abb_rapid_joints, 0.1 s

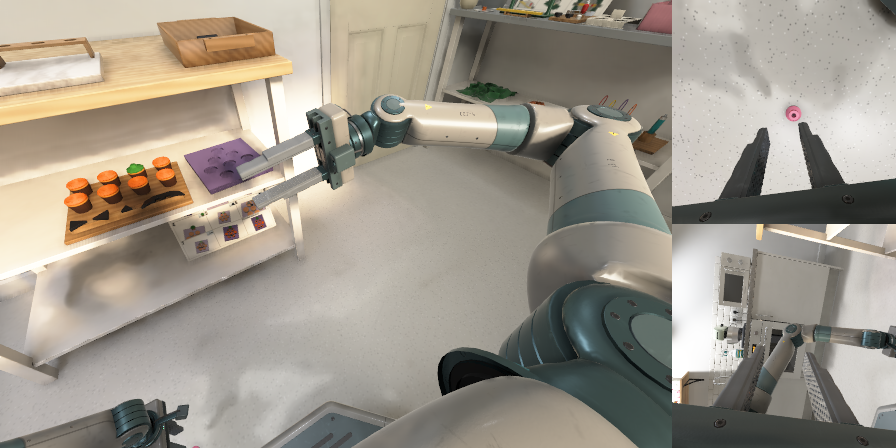R joints 89 68 -86 126 -21 34 20, 470 -105 817, 0 98 -17, 0 -17 -98, 50. L joints 59 38 -125 90 -129 41 -11, 430 281 121, 0 0 -100, -100 0 0, 38. Torso joints 334. Base. Camera 123 -43 1062, 61 -37 -70, -52 -86 0
T_ROB_R: MoveAbsJ [88.8,68.3,-85.7,125.9,-21.0,34.4,20.2], vmax, fine, tool0;
T_ROB_R: g_MoveTo 50.1;
T_ROB_L: MoveAbsJ [58.7,37.5,-125.3,89.9,-129.0,41.1,-10.8], vmax, fine, tool0;
T_ROB_L: g_MoveTo 38.4;
Set_torso [333.9];
Set_base [0.0,0.0,0.0];

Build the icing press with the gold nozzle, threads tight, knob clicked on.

T_ROB_L: MoveAbsJ [55.0,35.5,-125.0,84.5,-129.5,38.4,-11.5], vmax, fine, tool0;
T_ROB_L: g_MoveTo 42.4;
Set_base [-0.1,0.0,0.0];
